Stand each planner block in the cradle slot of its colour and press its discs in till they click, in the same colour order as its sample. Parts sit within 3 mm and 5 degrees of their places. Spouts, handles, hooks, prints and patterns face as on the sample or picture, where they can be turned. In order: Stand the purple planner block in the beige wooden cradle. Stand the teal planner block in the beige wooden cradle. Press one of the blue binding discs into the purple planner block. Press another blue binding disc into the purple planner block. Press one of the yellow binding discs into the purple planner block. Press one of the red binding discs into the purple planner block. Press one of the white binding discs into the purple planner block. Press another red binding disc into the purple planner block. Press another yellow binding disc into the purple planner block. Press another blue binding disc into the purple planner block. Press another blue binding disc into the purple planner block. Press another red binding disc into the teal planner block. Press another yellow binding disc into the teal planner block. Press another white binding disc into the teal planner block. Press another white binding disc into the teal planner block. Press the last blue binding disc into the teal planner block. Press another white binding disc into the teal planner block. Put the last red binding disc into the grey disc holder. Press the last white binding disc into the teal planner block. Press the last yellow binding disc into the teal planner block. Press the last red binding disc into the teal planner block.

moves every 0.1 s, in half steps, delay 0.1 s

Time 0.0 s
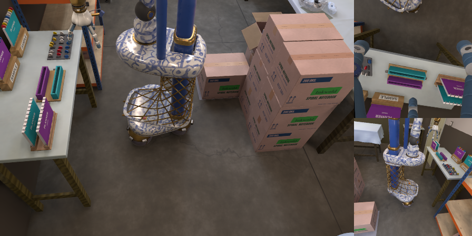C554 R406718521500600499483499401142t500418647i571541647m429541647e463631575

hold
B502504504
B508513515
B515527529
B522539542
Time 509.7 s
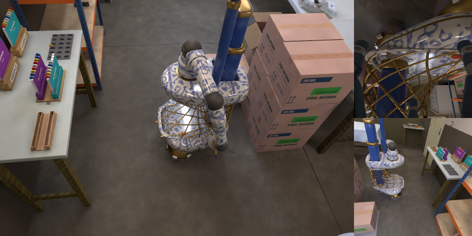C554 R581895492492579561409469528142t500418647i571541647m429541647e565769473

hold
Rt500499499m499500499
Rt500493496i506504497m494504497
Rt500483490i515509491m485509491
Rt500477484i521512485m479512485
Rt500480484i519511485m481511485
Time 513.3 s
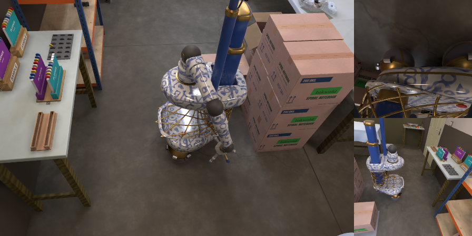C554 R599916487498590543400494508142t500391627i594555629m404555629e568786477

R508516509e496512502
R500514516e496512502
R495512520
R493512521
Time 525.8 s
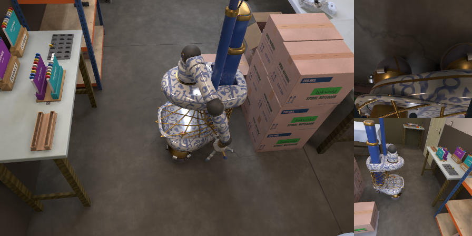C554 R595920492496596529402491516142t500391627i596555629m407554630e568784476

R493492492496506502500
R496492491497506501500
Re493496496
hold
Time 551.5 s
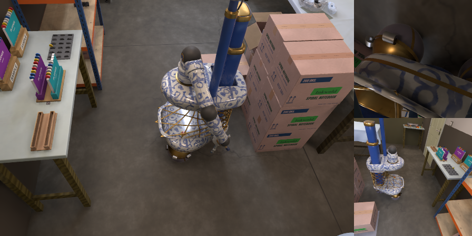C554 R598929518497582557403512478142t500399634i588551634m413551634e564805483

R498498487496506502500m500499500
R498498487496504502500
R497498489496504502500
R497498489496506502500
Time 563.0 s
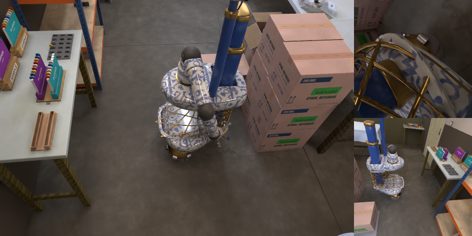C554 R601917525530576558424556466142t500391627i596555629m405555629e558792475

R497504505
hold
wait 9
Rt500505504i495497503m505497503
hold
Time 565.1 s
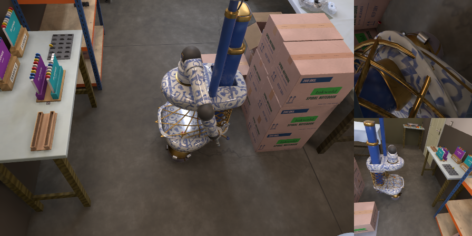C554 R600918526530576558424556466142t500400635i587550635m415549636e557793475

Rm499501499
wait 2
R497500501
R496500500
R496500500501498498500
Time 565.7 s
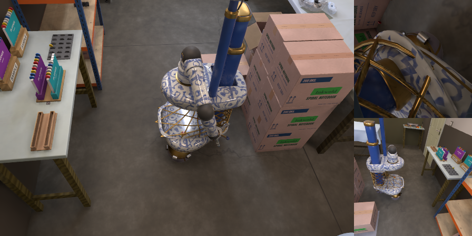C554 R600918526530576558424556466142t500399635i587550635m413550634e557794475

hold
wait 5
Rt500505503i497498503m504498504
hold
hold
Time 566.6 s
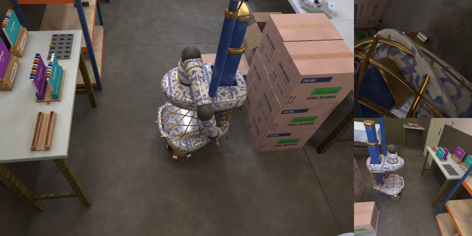C554 R599918526530575559425556466142t500400635i586550635m413550634e557794475

Rt500503501i496497502m503499501
Rt500507504i491495505m509495505
Rt500499500i499500500m503498502
Rt500498499i502501499m503499502
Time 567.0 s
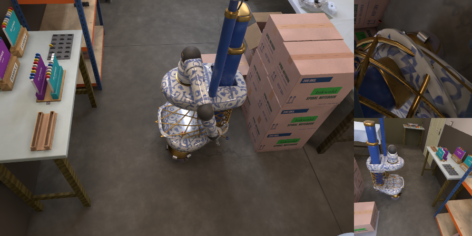C554 R599918526530575559425556466142t500406639i581546639m415548637e557794475

Rm502501501
hold
R500500500498500499500i501501499
Rm503501501
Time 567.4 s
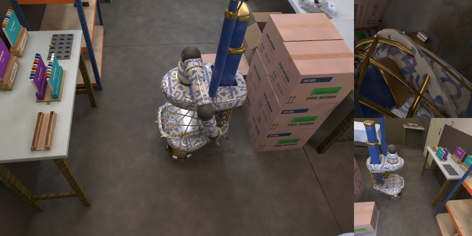C554 R599918526529575559425556466142t500404638i582547638m416547637e557794475

Rm503502501
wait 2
R499498497497502498500
R500496493492504498500m504502502
R501496491490504497500
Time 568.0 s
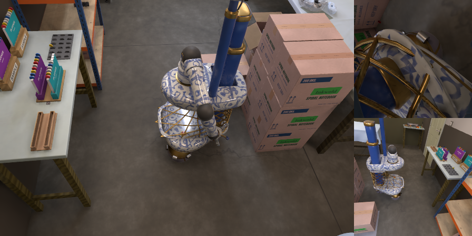C554 R599917525530576557424555466142t500404638i583548638m416548637e557793475

R499496490490504497500
R499496490489506498500
R500496488489506498500
R500496488490506497500m505500502
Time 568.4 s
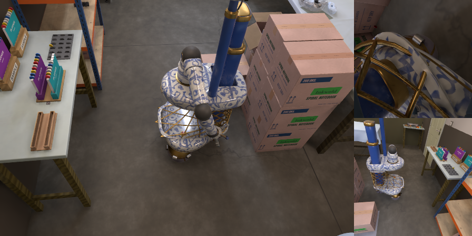C554 R599916523532580551423553465142t500404638i583548638m416549638e553791473

R499498490490506497500
R499498490491506499500
R499498490491506499500
Rm505500502
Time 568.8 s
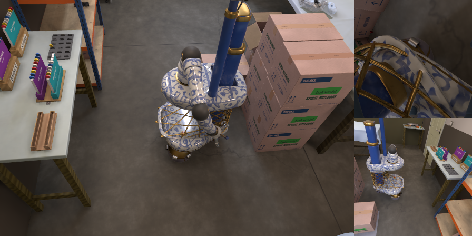C554 R599916521534583544421551465142t500404638i583548638m417548638e550790472

R500500496497502498500
hold
hold
hold
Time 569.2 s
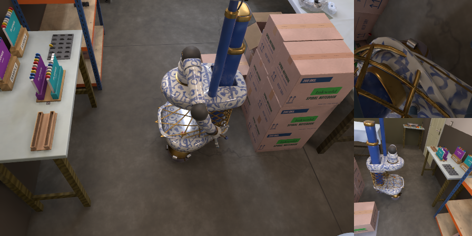C554 R599915520535584543421550466142t500404638i583548638m417548638e548790472

hold
hold
R500500496495502497500m505500502
R500498493492506498500m505500503
R500496488489506498500
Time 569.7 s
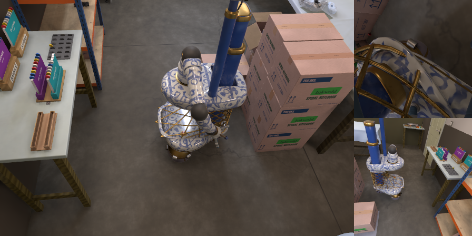C554 R599915520535584542421550466142t500404638i583548638m417548637e548790472

R500496488489506498500
R498496487489508498500
R499496490489508498500
R499496490488506498500
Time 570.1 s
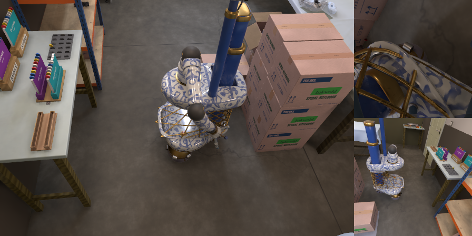C554 R598914517537586534418548467142t500404638i583548638m417548638e543789471

R499496490488504498500
R499498490490506497500m505501502
R498498492490506497500
R499498495
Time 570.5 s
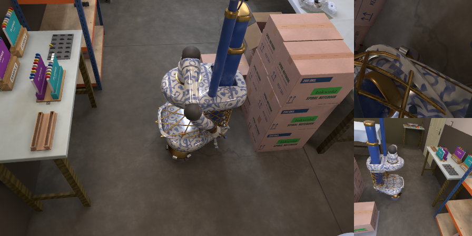C554 R598913515538589527417545468142t500404638i583548638m417548638e539790471

hold
hold
Rm505500502
hold
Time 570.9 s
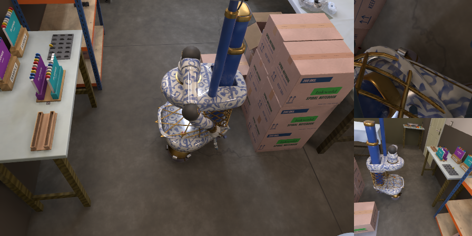C554 R597913514539589524417545468142t500404638i583548638m418548638e537790471

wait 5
Rm504500501
hold
hold
Rm503500502
hold
hold
hold
hold
Rm503500502
hold
hold
hold
Rt500494496i506503496m496503497
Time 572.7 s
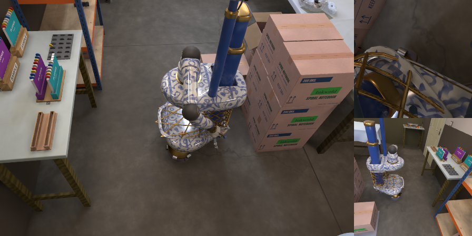C554 R597913514539589524417545468142t500404638i583548638m417548638e537790471

Rt500488490i511506492m489507491
Rt500488490i512507491m486509488
hold
Rm495502496
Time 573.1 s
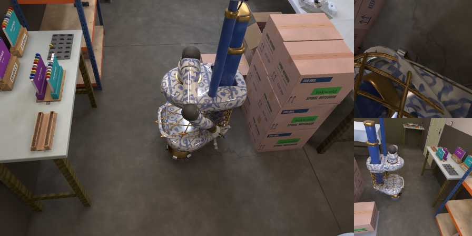C554 R598913514539589524417545467142t500393628i594554630m407555630e536790471

Rm498500499
hold
hold
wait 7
R501506503505500503500
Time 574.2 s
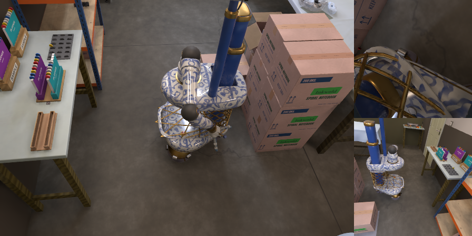C554 R598913514539589524417546467142t500391627i595555628m404555628e536791471

R501510505510498506500
R501512505512498507500
R501512505515498506500
R501512505513496505500
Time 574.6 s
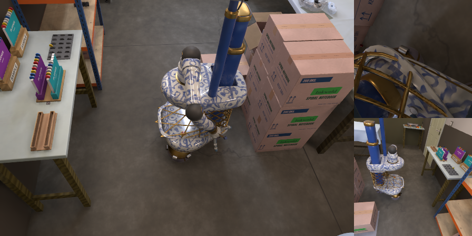C554 R598915516536588530416545470142t500391627i595555628m404555628e541790471

R503510506511496504500
R503508511510494506500
R502506513509494505500
R502504508505496503500
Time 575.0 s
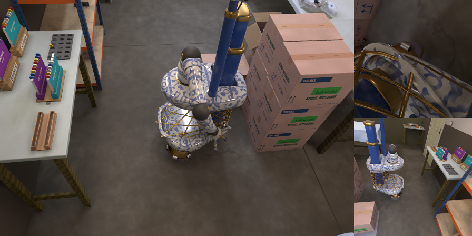C554 R598917518532587539415544471142t500391627i595555628m404555628e550789472

hold
hold
hold
Rt500506505i494497504m506497504
Rt500511510i489494508m511494508
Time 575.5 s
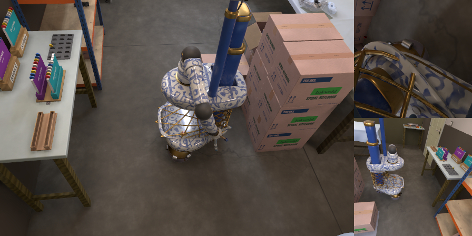C554 R598918519531586541415544470142t500392627i595555629m404555629e553789472

Rt500502502i498499502m502499502
Rt500505503i494496505m507496505
Rt500504503i497498502m503498502
Rt500505504i497498501m502498501
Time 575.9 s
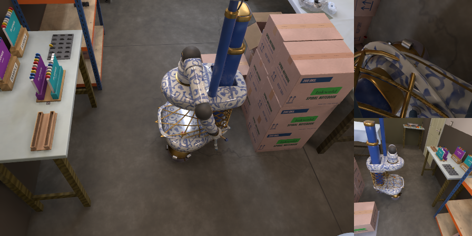C554 R598918519531586541415544470142t500399633i588551635m412551634e553789472

Ri499499500m502499501
Rt500499499i498499501m499501498
Rt500502501i494496504m503499502
Rt500506503i490494506m507497504
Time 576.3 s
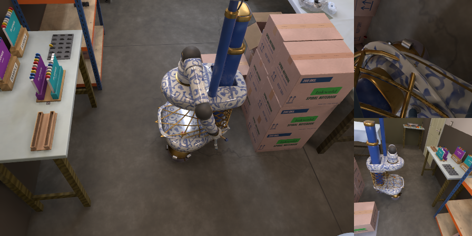C554 R598918519530586541415544470142t500402636i585549636m413550634e554789472

Rt500508504i489493506m510495506
Rt500507504i492495505m510495506
Rt500495498i507504496m501501501
hold
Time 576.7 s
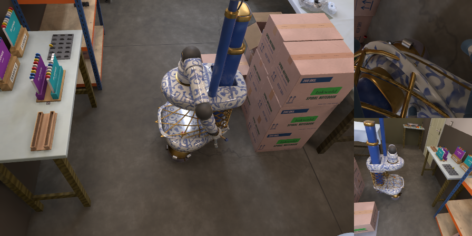C554 R598917519530586541415544471142t500410640i574542643m416547637e554789472

hold
Rm501502500
Ri502501499
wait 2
R499498497495500497500
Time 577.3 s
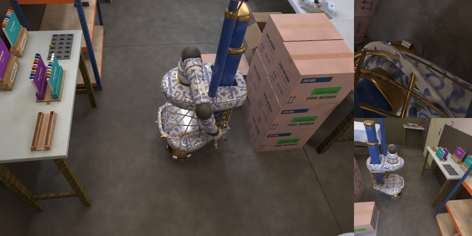C554 R598918519530586541415544471142t500402637i584548637m415548637e554789473

R500494496491500495500m502502500
R500492493488502493500
R499492495488502493500m503501501
R499492495490502494500
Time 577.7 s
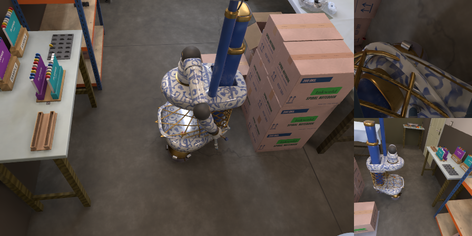C554 R598916518532587537416544469142t500402637i585549637m414549636e550789472

R501492494490500494500m504500502
R501494494490500494500
R501494494490502494500m504500503
R500494493491502495500
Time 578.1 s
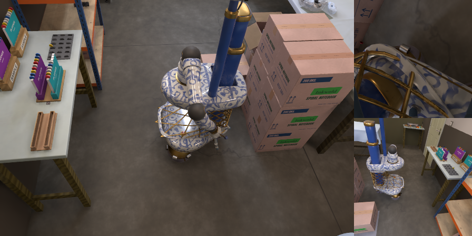C554 R598915516535589530417544467142t500402637i585549637m414550635e544789471

R500494493491502495500m505499503
R500496493491500495500m506499503
R500496496491500495500m506499503
R500498496493502496500
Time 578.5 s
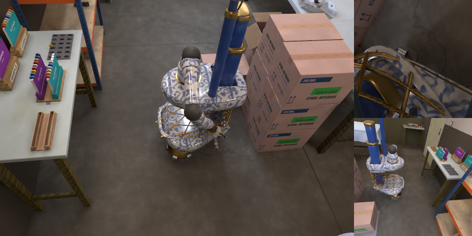C554 R598913515538589525417545465142t500402637i585549637m414549636e539790471

Rm506499503
hold
Rm506499503
Rm507499504
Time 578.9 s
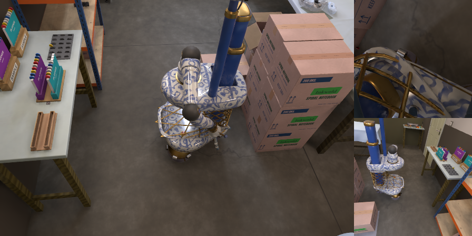C554 R598913514538590523417544465142t500402637i585549637m415549636e537790471

Re504500500
Re522492499
R500502500498498499500e532488497
Re535488499
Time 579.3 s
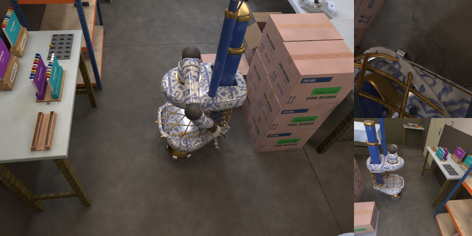C554 R598913514538589523417544465142t500402637i585549637m415549636e540789471

R500500500500500500500e500500500
Rm506499503
hold
hold
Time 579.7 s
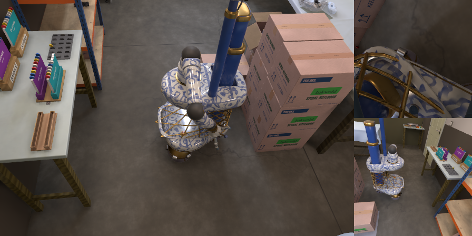C554 R598913514538590523417544465142t500402637i585549637m418549638e543787470

hold
Rt500501500
Rt500495495i505503496m497503497
Rt500489490i510506492m490507492
Rt500489491i510506492m487508490
Rm489505492
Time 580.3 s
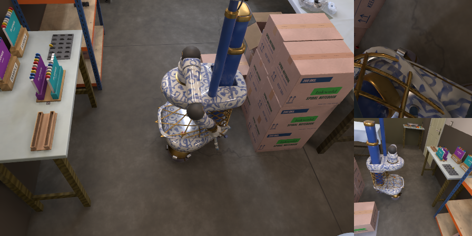C554 R598913514538590523417544465142t500398632i589551634m415551635e543787470

Rm495501497
hold
hold
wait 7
Re517490498
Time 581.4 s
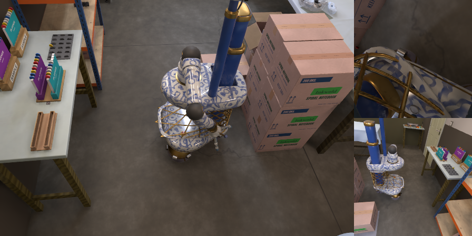C554 R598913514538590523417544465142t500391627i593554631m404555629e542788470

Re535486499
R498500499e541484501
Re540486502
Re544486504
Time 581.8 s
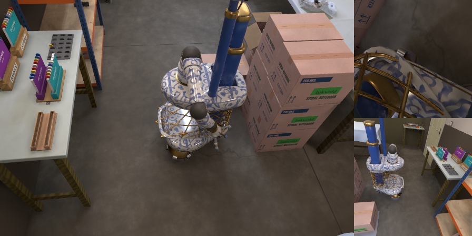C554 R598913514539589523418544465142t500391627i593554631m404555629e547786470

R500500500499500502500e550482506
Re549484507
R501498498502500501500
R501498494503500502500
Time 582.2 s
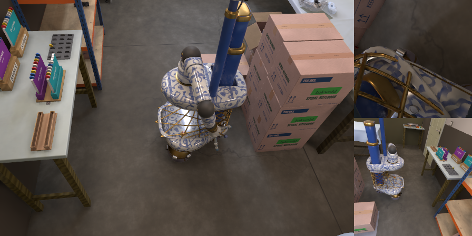C554 R598913514538590523417544465142t500391627i593554631m404555629e557782471

R502498492503500502500
R504498493504500500500
R502496492504500500500
R502494492
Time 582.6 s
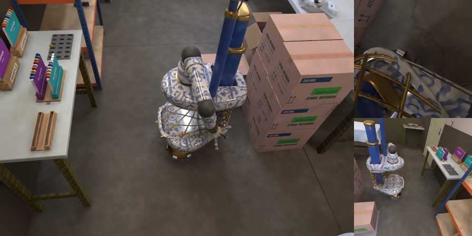C554 R599912513538589525417545466142t500391627i593554631m404555629e556782471

R504488489502500501500
R505484487
R505482487
R505482487
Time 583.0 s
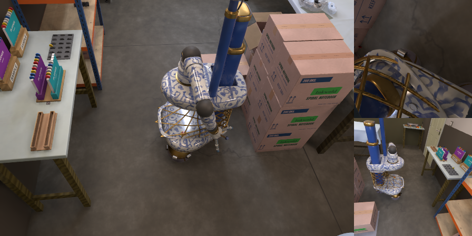C554 R600910511537589526417545467142t500391627i593554631m404555629e554780470

R505484482
R506484481501500503500
R507486476503502506500
R507488472504504509500
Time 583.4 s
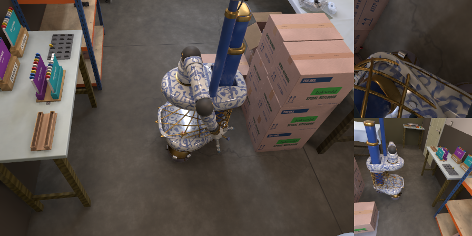C554 R601907507537589527417544467142t500391627i593554631m404555629e553776469

R506492469505506512500
R508498470505506515500
R510512474509504517500
R511524481511504520500
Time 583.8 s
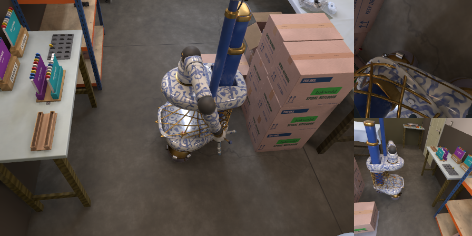C554 R602905501530591529412538471142t500391627i593554631m404555629e556773469

R511530485510504522500
R511532488509504524500e540532518
R508534493509502521500
R505534499508502518500
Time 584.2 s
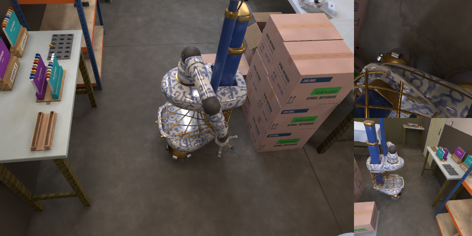C554 R604911498517592536406526477142t500391627i593554631m404555629e563778472

R503534499508500518500
R502530501507500516500e511542518
R501518503
hold
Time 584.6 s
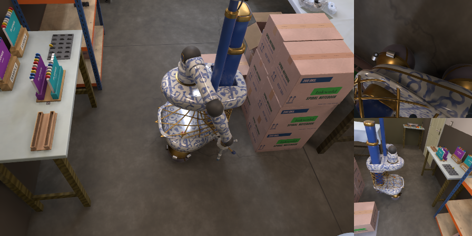C554 R605918498506591542404516479142t500391627i593554631m404555629e568787476

R500500500
hold
hold
Re490506497
Re478512494
